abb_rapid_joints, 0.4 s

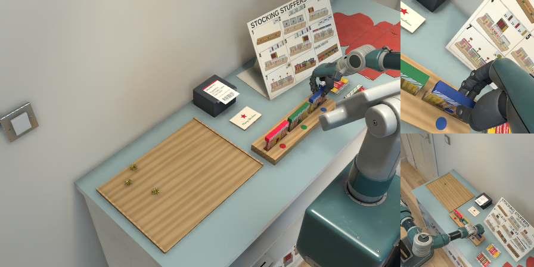R joints 24 102 -48 93 107 -29 -10, 445 -547 97, 1 0 -100, 100 -3 1, 11, tips 15 34 124, 24 59 125, 6 60 125, -10 43 56, -22 42 51. Torso joints 719. Base. Camera -89 588 1149, 48 -49 -73, -72 -69 -2
MoveAbsJ [24.3,102.5,-48.4,93.1,107.4,-29.2,-9.9], vmax, fine, tool0;
g_MoveTo 10.9;
Set_thumb [15.3,33.5,123.7];
Set_index [24.0,59.1,125.2];
Set_middle [5.6,59.7,124.7];
Set_ring [-10.2,42.7,55.9];
Set_little [-22.0,42.0,50.6];
Set_torso [719.3];
Set_base [0.0,0.0,0.0];

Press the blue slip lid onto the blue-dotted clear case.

MoveAbsJ [23.8,101.2,-49.3,92.5,106.7,-27.7,-10.0], vmax, fine, tool0;
g_MoveTo 0.0;
Set_thumb [19.0,60.2,112.5];
Set_index [21.3,45.2,119.5];
Set_middle [5.1,47.7,118.7];
Set_ring [-10.5,42.2,55.8];
Set_little [-21.6,42.0,50.5];
Set_base [0.1,0.0,0.0];
